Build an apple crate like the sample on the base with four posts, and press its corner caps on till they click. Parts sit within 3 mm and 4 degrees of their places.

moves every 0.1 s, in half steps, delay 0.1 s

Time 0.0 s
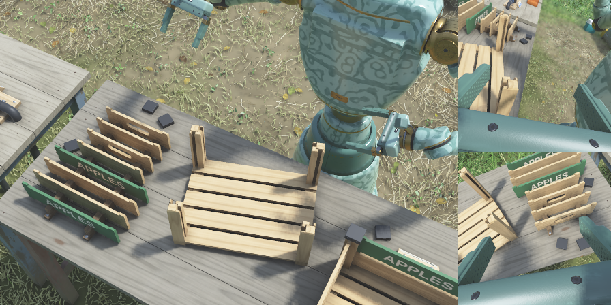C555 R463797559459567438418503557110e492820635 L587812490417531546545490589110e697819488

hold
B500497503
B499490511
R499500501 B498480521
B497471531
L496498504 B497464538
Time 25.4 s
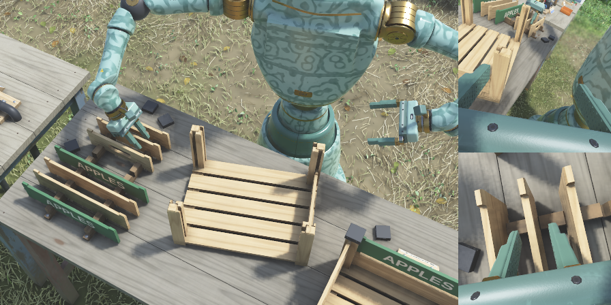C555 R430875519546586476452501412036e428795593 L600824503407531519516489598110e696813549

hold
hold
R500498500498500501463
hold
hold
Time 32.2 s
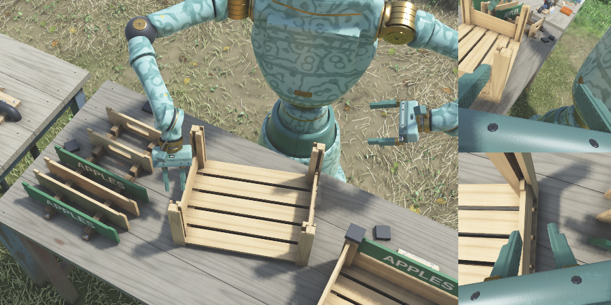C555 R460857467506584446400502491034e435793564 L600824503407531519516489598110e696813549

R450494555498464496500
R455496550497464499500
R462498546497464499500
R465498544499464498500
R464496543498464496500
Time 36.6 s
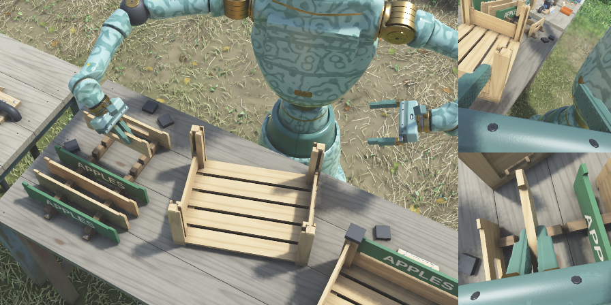C555 R425852507551580469449500414008e429794586 L600824503407531519516489598110e696813549

R574438464500516500500
R583448459500516500500
R586452457500516500500
R587454459500520500500
R584452458497522499500
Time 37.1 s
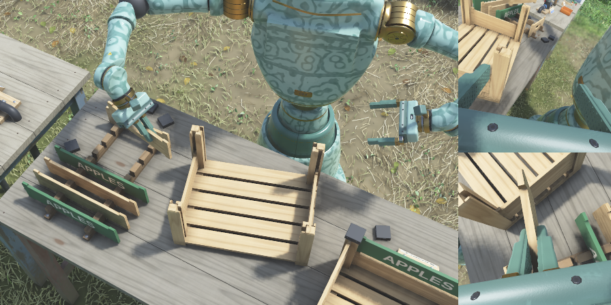C555 R447836497545581462436500423008e428790590 L600824503407531519516489598110e696813549

R586452457499524498500e502482478
R586452457500526500500
R584456458500526500500
R586458457500526500500
R586460457498528501500
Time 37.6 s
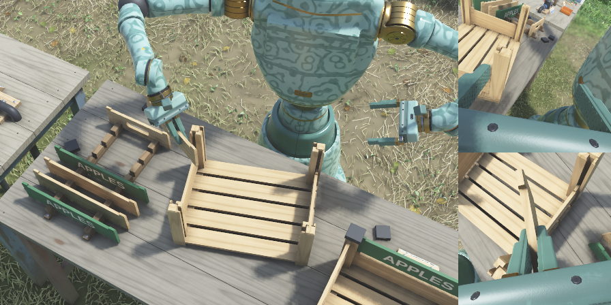C555 R473823484535580451418500442008e430785578 L600824503407531519516489598110e696813549

R588464456498528501500
R590468455500528500500e530470422
R591472454500528500500e539466417
R591478457500528500500e548462417
R592480456498528501500e558464415
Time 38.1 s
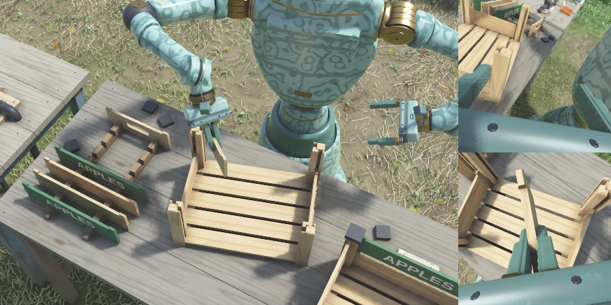C555 R495815473522580445407500463008e437778561 L600824503407531519516489598110e696813549

R592484456498528501500
R594488455497528499500
R592492456497526499500
R593496458500526500500
R593498458500524500500
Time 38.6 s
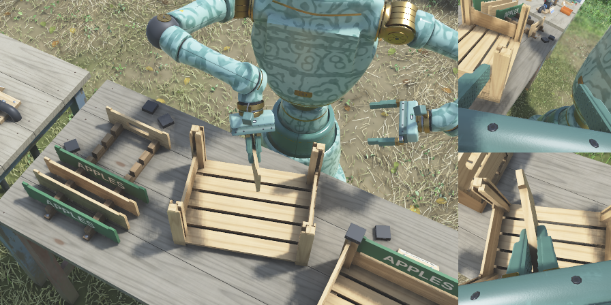C555 R521812460507580440401500488008e457770538 L600824503407532519516489598110e696813549

R595498457498522501500
R593498458498520501500
R593502458497516499500
R593508458499516498500
R588514461500516500500
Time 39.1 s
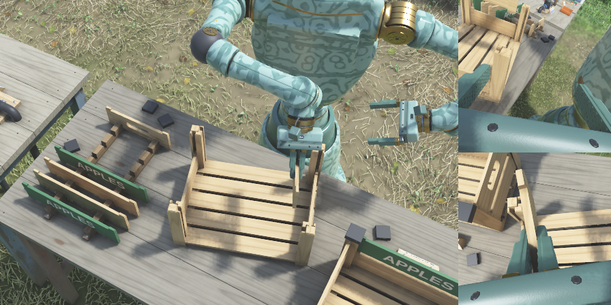C555 R548813448496580440400500507008e487768523 L600824503407532519516489598110e697813549

R561526473498514501500
R531536485497512499500
R506524494
R497508499500502500500
hold
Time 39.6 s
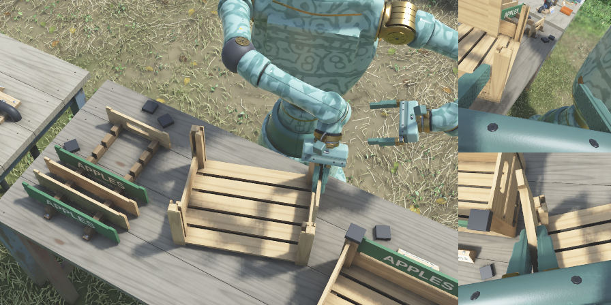C555 R559819443489580440402500518008e508773519 L600824503407531519516489598110e697813549

hold
R501518506502500499500
R501536511
R499536507
R498530505
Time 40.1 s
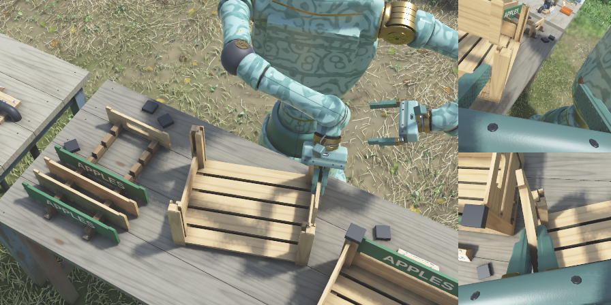C555 R560825444489580441402500518008e507775518 L600824503407531519516489598110e696813549

R499526503
R498530501
R501550502499500498500
R500570500
R501576502
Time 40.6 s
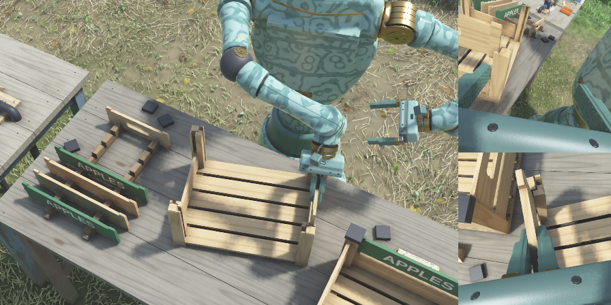C555 R559836444490580441402501518008e506781517 L600824503407531519516489598110e696813549

R501572502
R501554502
R502534504
R502516504
hold
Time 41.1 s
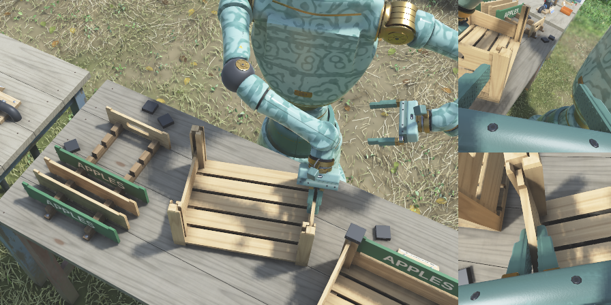C555 R559850444490580441402501518008e507791517 L600824503407531519516489598110e696813549

hold
R501504502500498500525
hold
hold
hold
R500494500
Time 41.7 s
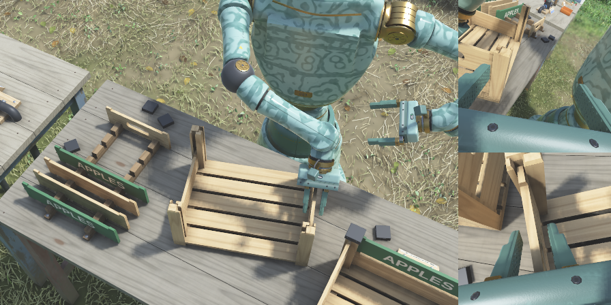C555 R560851444490580441401501517033e507791517 L600824503407531519516489598110e697813549

R500472500
R496448502
R482434512500494500500
R462432526501486502500
R440450540503484501500
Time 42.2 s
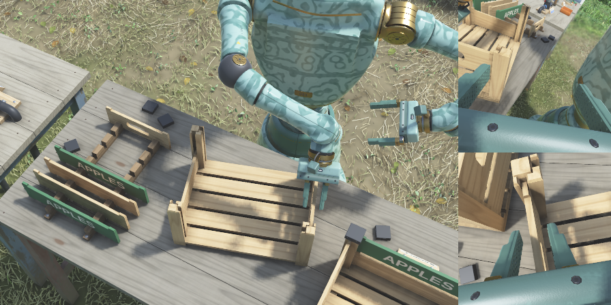C555 R558842445492580440401501515033e503785517 L600824503407531519516489598110e696813549

R423470551502484499500
R415482556502484499500
R415486558502482499500
R415488558500480500500
R415488558501478502500
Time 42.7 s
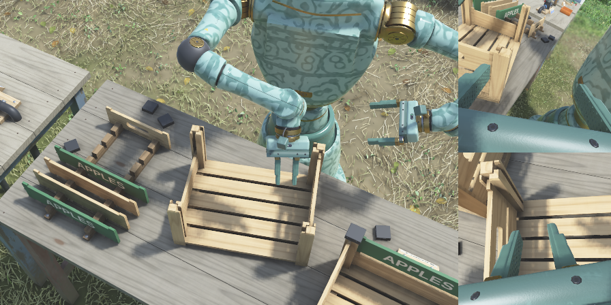C555 R538833458501580440400501499033e474777525 L600824503407531519516489598110e696813549

R415488561503476501500
R415488561502476499500e404496583
R416490560502476499500
R416490560503474501500
R416488560503474501500
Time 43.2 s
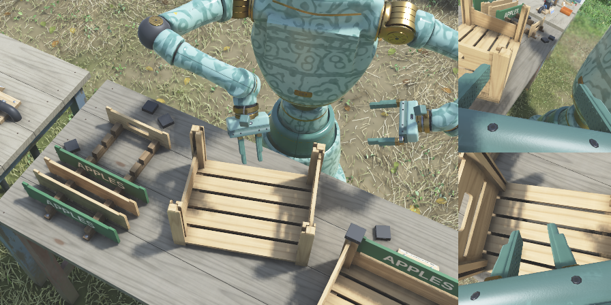C555 R515829474514579441403500477033e447776545 L600824503407531519516489598110e696813549

R417488561502474499500
R417490561502472499500
R416494560502472499500
R416500560502472499500
R417506561502472499500
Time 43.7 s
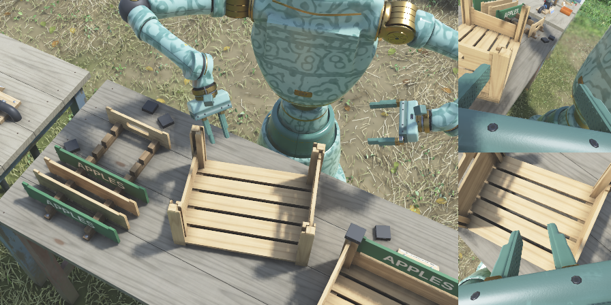C555 R490826492530580447413500451033e430783582 L600824503407531519516489598110e697813549

R417514561502472499500
R417520561502472499500
R419526560502472499500
R420532558502474499503
R420540558502476499500
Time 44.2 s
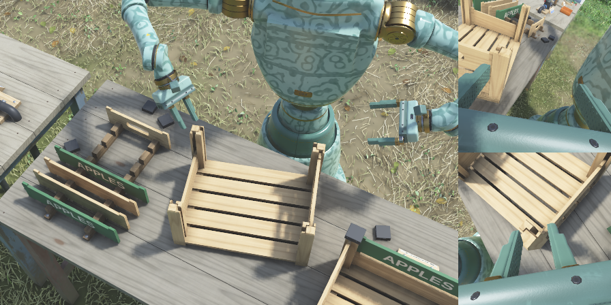C555 R468831508542580457428500430033e428790604 L600824503407531519516489598110e697813549

R423544556500476500500
R426550557500478500500
R429554553502480499500
R430556552503480501500
R431556549501482502500
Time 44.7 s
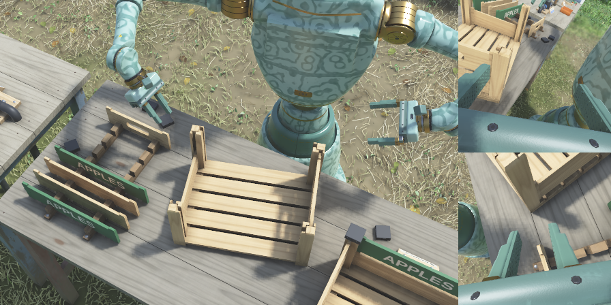C555 R449843521550579465442500418036e430792612 L600824503407531519516489598110e696813549

R443546541500486500500
R460534531500492500500
R479518516501496502500
hold
R500500500
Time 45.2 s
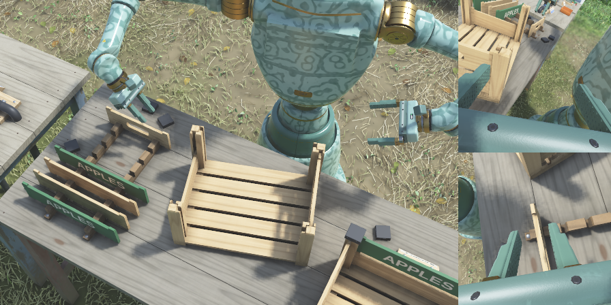C555 R435854531553580471452500413036e430792613 L600824503407531519516489598110e696813549

hold
R500504500
R501524502
R501550502
R499576503498498501500
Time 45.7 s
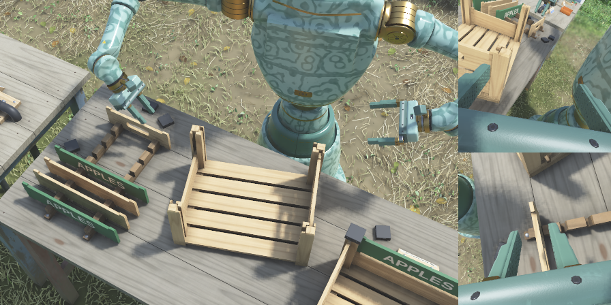C555 R435856531553580471452500412036e430792612 L600824503407531519516489598110e697813549

R499588503
R501572502
R501550502
R499526503
hold
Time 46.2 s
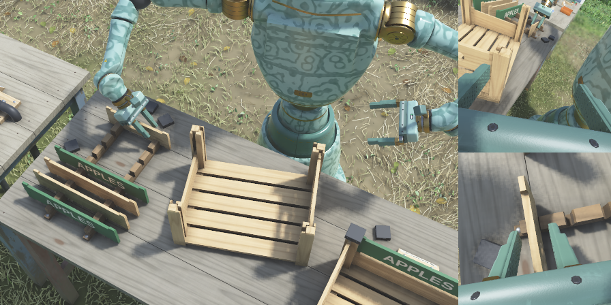C555 R435876531553580471452500412036e429794605 L600824503407531519516489598110e697813549

hold
R500498500500500500463
hold
hold
hold
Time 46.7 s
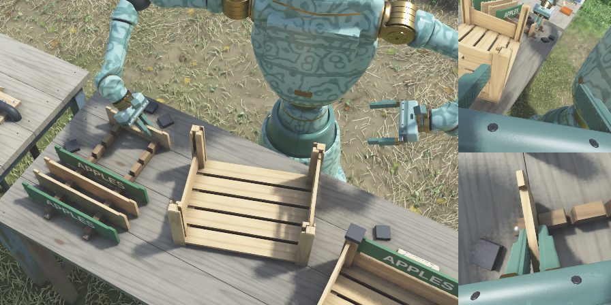C555 R435877531553580471452500412008e429795604 L600824503407531519516489598110e697813549

hold
hold
R501474502
R502446499
R500422500
R501406497500502500500
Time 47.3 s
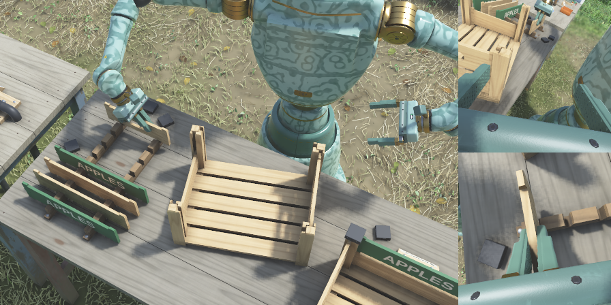C555 R435866531552580471452499412008e429793609 L600824503407531519516489598110e697813549

R501408493500508500500
R506420485502514499500
R516434464502522499500
R528444439500530500500
R535450423498532501500
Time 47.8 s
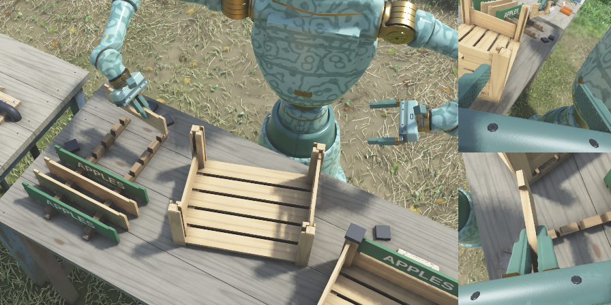C555 R439846523547580463438500422008e430791613 L600824503407531519516489598110e696813549

R538454420498530501500
R535460422498532501500
R533464427498534501500
R530466433500534500500
R529468436500534500500
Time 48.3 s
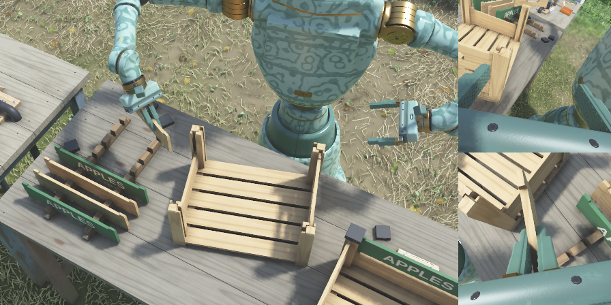C555 R447835504535580451419500441008e429790605 L600824503407531519516489598110e697813549

R527470437498536501500e497486454
R527466437498536501500e498480446
R526466440500536500500
R527468437501536502500
R530466433499534503500
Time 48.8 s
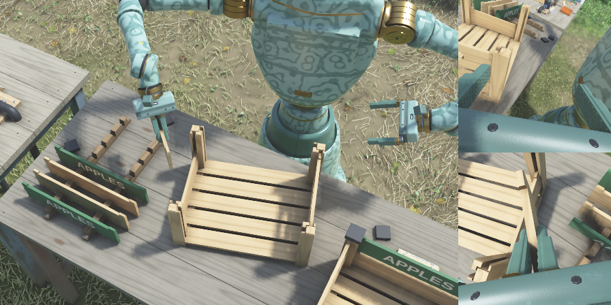C555 R455827487518580443404500471008e428787590 L600824503407531519516489598110e696813549

R531464433498534501500
R535462426498534501500
R536464421498532501500
R532474430500532500500
R526488444500532500500
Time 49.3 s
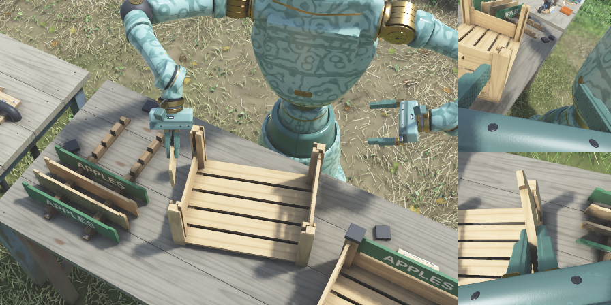C555 R464817467499580440400500502008e434780567 L600824503407531519516489598110e697813549

R514508467498524501500
R503524489498514501500
R500518500500506500500e503500494
R501504502500502500500e502494499
R501498502
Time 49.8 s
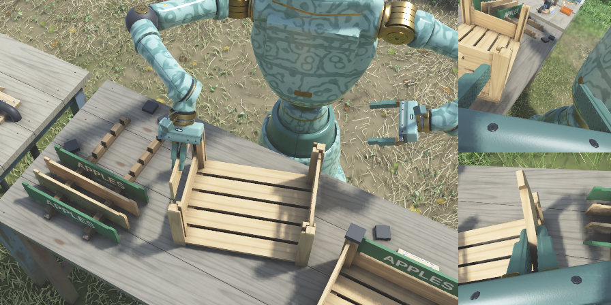C555 R467820460489580441402500518008e439778557 L600824503407531519516489598110e697813549

hold
hold
hold
R496518502
R496536500499500498500
R496536500
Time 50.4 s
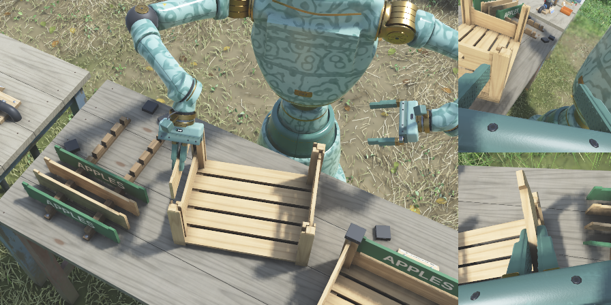C555 R467822460489580441402500518008e439779557 L600824503407531519516489598110e696813549

R498530501
R501542502
R501562502
R500580500
R500584500
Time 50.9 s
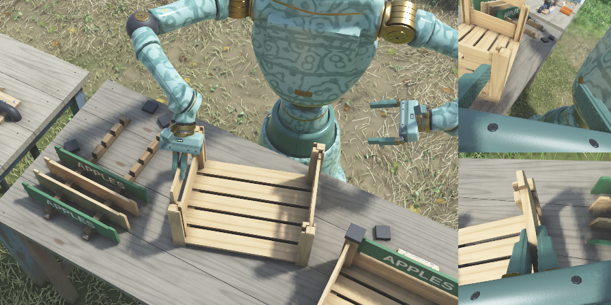C555 R466837460490580440402501518008e438787556 L600824503407531519516489598110e696813549

R501570502
R501546502
R499520503
R499504503
hold
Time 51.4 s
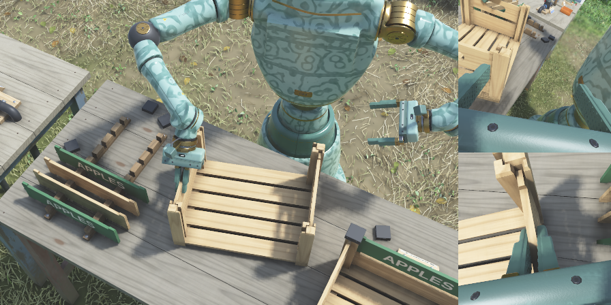C555 R466850460490579440402501518009e439792556 L600824503407531519516489598110e696813549

hold
R499504503500500500525 L522500495
R499500503 L549500489
R500478500e501482497 L572500486
R500450500 L584498483
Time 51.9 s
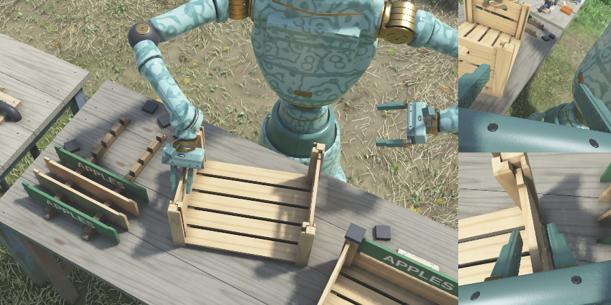C555 R466850460490580440402501518033e439793556 L607824501407532518516490598110e697813551

R500424500 L576500485
R500412500 L556500490
R500422500 L529498495
R500444500
R500470500 L500500500
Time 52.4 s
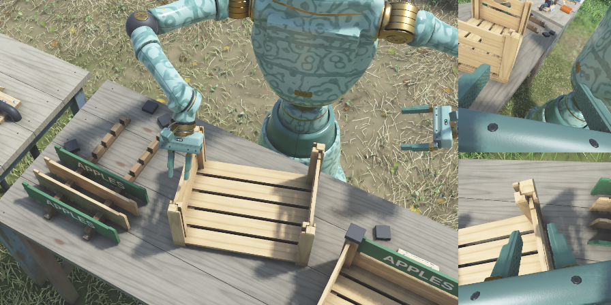C555 R466830460490579440402501517033e438784557 L622824498407531518516490598110e698814556

R500490500
hold
hold
B500499501
B502492506
B505480516
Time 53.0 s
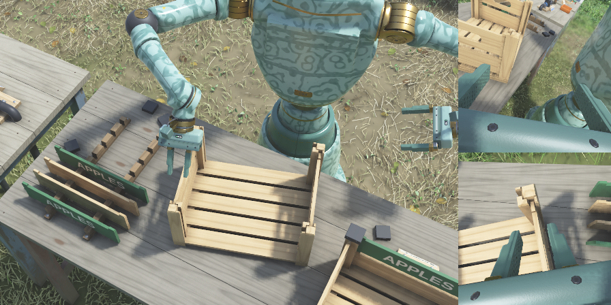C555 R466828460490579440402501517033e438782557 L622824498407531519516489598110e698814555

B508466527
B511455536
B513447542
B514443545
B513445544
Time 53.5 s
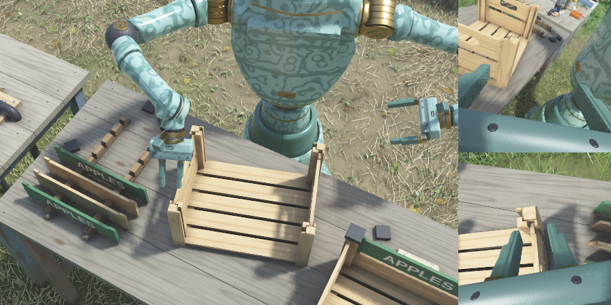C555 R462828449497579439400501507033e423782542 L612824503405531508505490599110e681814569

B513449542
B511457535
B507468526
B504483514
hold
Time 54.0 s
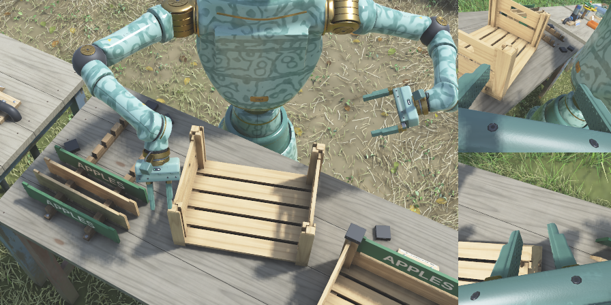C555 R457828434506580440400501492033e406782521 L598824509405532495491489599110e658814584

hold
hold
hold
hold
hold
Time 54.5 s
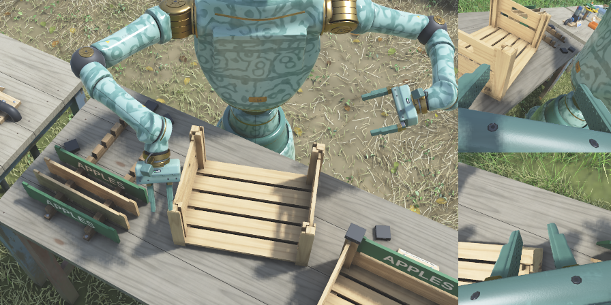C555 R458828433506579440400501491033e406782520 L598824510405531494490489599110e657814585

hold
R500498502 L500502500e498508499
R498496500e498504500 L498508500e493528498
Re498510499 L500518500e491544496
Re497516497 L500526500e491552496
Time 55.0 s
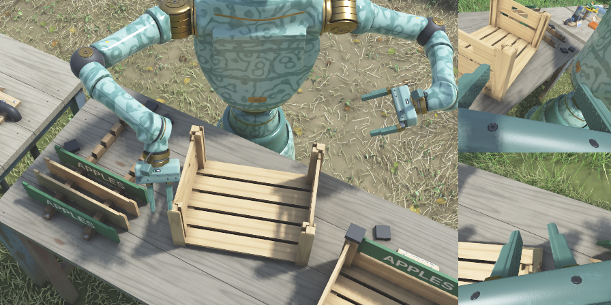C555 R458827433506579439400501491033e406782520 L598825509405532494490489599110e656816585

Re497520497 L500530500e491554496
Re497520497 L500530500e493552496
R500500502e497516497 L500524500e493544496
Re499514496 L499518502e493534498
L499508504e496522499
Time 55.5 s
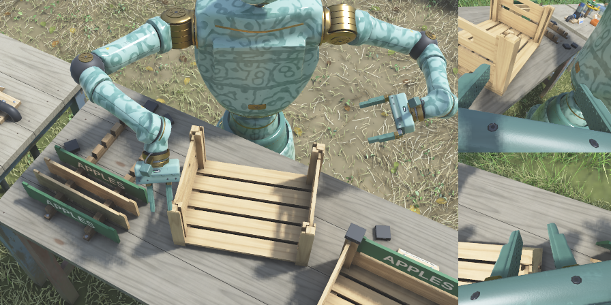C555 R458828433506579440400501491033e405787519 L598833509405532494490489599110e653831584

hold
hold
L500500500
hold
hold
R480512509500492500500
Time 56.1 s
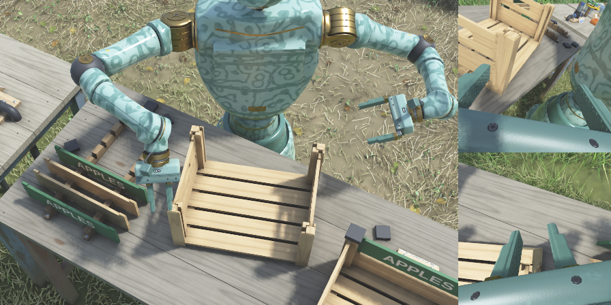C555 R458828433506579439400501491033e404789518 L598834510405532494490490599110e653833584

R455522519500482500500
R441530527502472500500
R436532532502466500500
R438534532502464500500
R443530528502464500500
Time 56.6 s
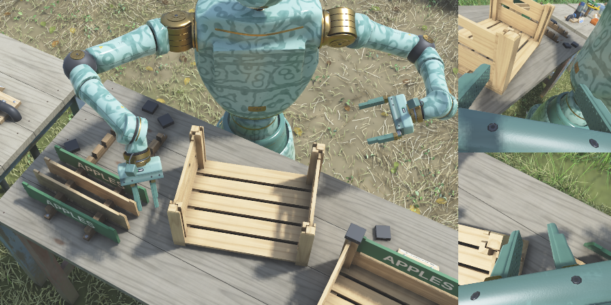C555 R446834439517580442404500472033e395794529 L598834509405532494490490599110e653833584

R447528527502464500500
R447528527500462500500
R447528529500462500500
R447528529502464500500
R446528530502464500500
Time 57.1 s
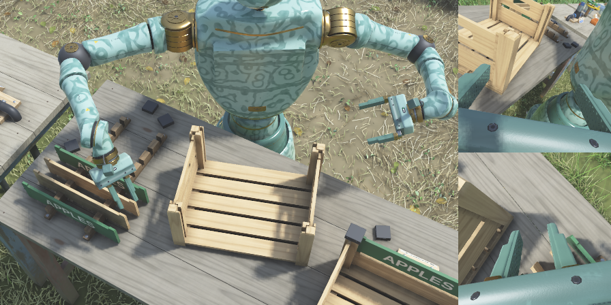C555 R431842446535580451419500441033e389799541 L598834510405532494490490599110e653833584

R444528530502464500503
R436530532500462502500
R436532532500464502500
R441530529500470500500
R452524524500478500500
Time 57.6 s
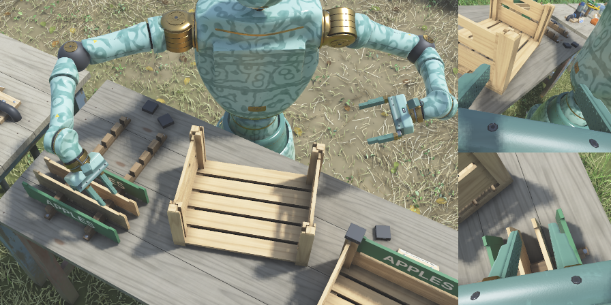C555 R414851454549581466443500418036e388801545 L598834510405532494490490599110e653833584

R473514515
hold
hold
R500498500500498500500
hold
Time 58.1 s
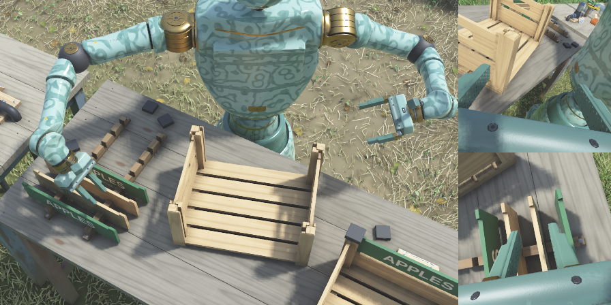C555 R407854458551581471451500413036e388802545 L598834510405532494490490599110e653833584

hold
R491514506
R481530513
R472548519
R468562522
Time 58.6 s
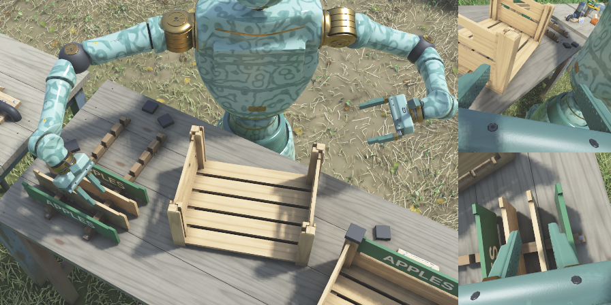C555 R405857459552581472452500412036e388803545 L598834509405532494490490599110e653833584

R476568518e501510498
R486568512
R495554505
R500536502
R500516500
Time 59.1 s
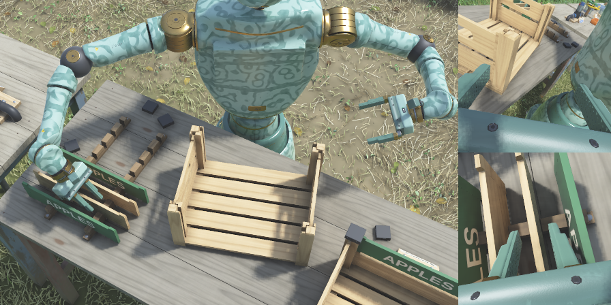C555 R400875462552581472452500412036e388806544 L598834509405532494490490599110e653833584

hold
hold
R500500500500500502463
hold
hold
